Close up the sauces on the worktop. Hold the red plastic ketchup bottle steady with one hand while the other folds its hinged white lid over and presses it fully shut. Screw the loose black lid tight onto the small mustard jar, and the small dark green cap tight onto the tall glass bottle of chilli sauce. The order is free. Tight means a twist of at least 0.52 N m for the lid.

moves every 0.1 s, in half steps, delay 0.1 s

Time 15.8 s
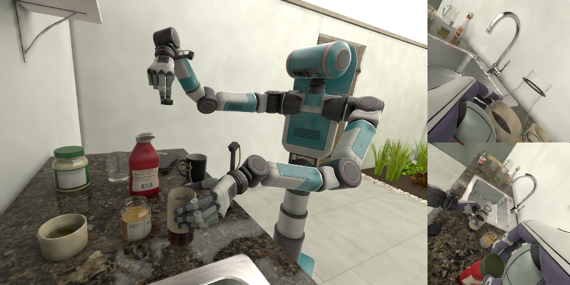C516 R465512415501600500509500400031t516522622i524568623m506568623r492528565l483531557e495516489 L490563349403524491491500600082t515500622i521403621m504404623r488403620l472404601e611562402

Lt500498500i500505501m500505500r500504500
Lm500505500r500504500l500504502
R503498501 Li500504501m500505500r500504500l500504502
L503500501t500498500i500504501m500505500r500504500l500504502
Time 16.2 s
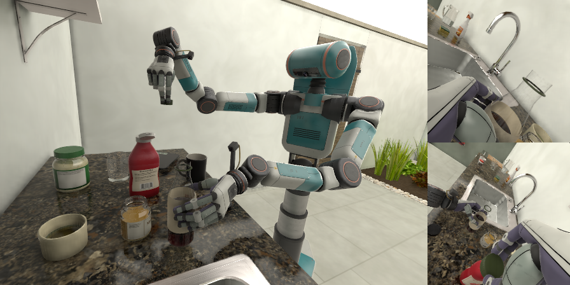C516 R465512415501600500509500400031t516522622i524568623m506568623r492528565l483531557e495516489 L490563349403524491491500600071t515495622i521408622m504410623r488407620l472408603e611562402

Li500507501m500505500r500504500l500504501
Lt499498499i500506500m500505500r500504500l500504501
Lt499497500i500504500m500505500r500504500l500503501
Li500503500m500505500r500504500l500499500
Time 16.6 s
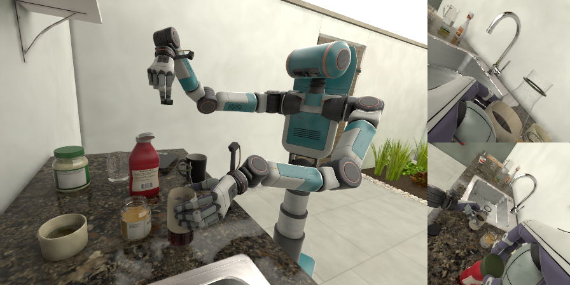C516 R465512415501600500509500400031t516522622i524568623m506568623r492528565l483531557e495516489 L490563349403524491491500600063t515493622i521415623m504416623r488412620l472414605e611562402

Lt500502500i500505500m500505500r500505500l501500500
Li500505500m499500500r500505500l500503501
Lt500498500i500499500r500505500l500504501
Lt500491499i500501500m500502499r500505500l500507502
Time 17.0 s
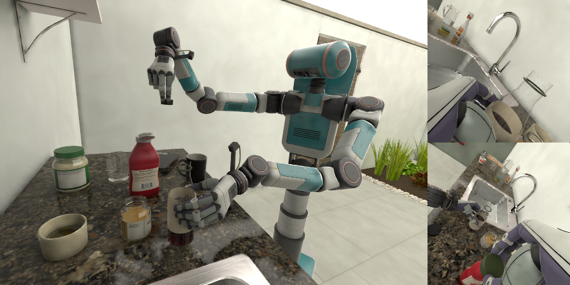C516 R465512415501600500509500400031t516522622i524568623m506568623r492528565l483531557e495516489 L490563349403524491491500600060t515494622i521419623m504419623r488418620l472415605e611562402

Lt501484499i500505500m501504499
Lt501482498i500508500m501506499r500503500
L502498499501500502500i500508500
hold
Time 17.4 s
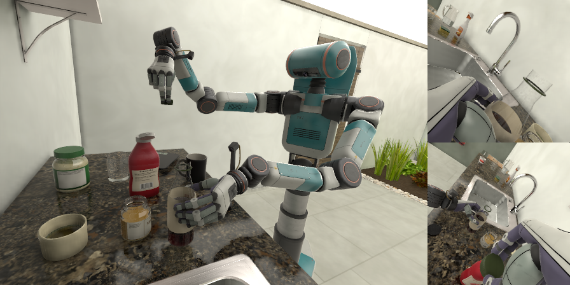C516 R465512415501600500509500400031t516522622i524568623m506568623r492528565l483531557e495516489 L490563349403524491491501600057t515491623i521419623m504419623r488419620l472421607e611562402

hold
hold
hold
hold
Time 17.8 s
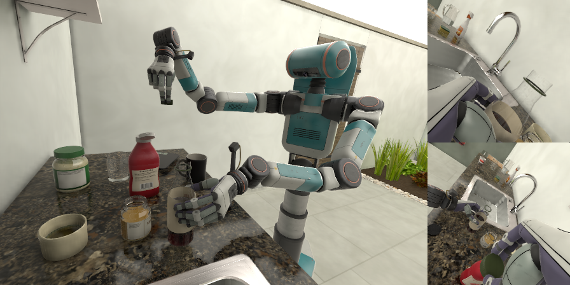C516 R465512415501600500509500400031t516522622i524568623m506568623r492528565l483531557e495516489 L490563349403524491491500600057t516490623i521419623m504419623r488419620l472422607e611562402

L502488499
L501478502
L501460515
L502444535
